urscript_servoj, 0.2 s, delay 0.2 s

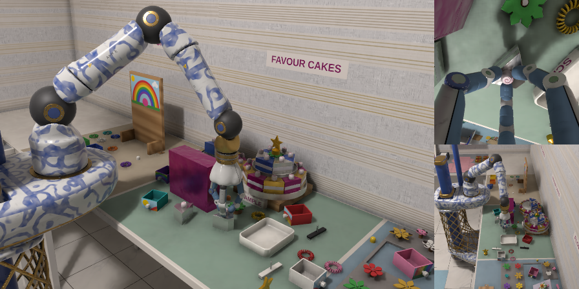R joints 22 48 -34 106 41 39 8, 366 -335 835, 0 0 -100, 4 -100 0, 16, tips 0 -16 146, 14 8 146, -14 8 146. Torso joints 557. Base. Camera -321 -969 1391, 67 65 -36, 70 -71 2
servoj([0.3781, 0.8324, -0.5884, 1.8534, 0.7090, 0.6800, 0.1374])
rq_move(226)
set_thumb([0.000, -0.016, 0.146])
set_index([0.014, 0.008, 0.146])
set_middle([-0.014, 0.008, 0.146])
set_torso([0.557])
set_base([0.000, 0.000, 0.0000])

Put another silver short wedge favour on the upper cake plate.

rq_move(255)
set_thumb([0.000, -0.008, 0.143])
set_index([0.005, 0.003, 0.141])
set_middle([-0.004, 0.002, 0.141])
set_base([0.000, 0.000, -0.0001])
